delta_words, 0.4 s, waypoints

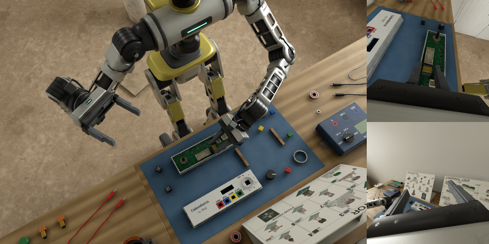R -213 693 355, 86 7 -51, -49 -17 -85, 98. L 25 1066 446, -69 62 -37, -48 0 88, 31. Base. Camera 1958, -8 89 46, 100 9 0

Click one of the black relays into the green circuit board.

R right 0 close 62 L right 0 tipaway 0 open 6 B500500500
